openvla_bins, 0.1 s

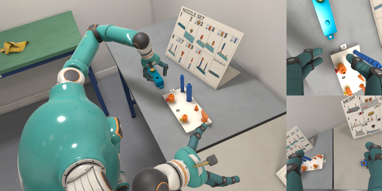R 190 150 594, 75 -11 65, 40 86 -31, 126, tips 0 -75 146, 12 74 147, -12 74 147. L 73 -99 1145, 35 57 75, 93 -26 -24, 50, tips 0 34 145, 12 -33 147, -12 -33 146. Base. Camera 885, -14 -68 -72

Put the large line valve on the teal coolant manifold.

128 128 128 128 128 128 255 128 128 128 128 128 128 128 128 128 132 133 124 114 103 101 101 128 128 128 128 128 128 128 128 128 128 128 128
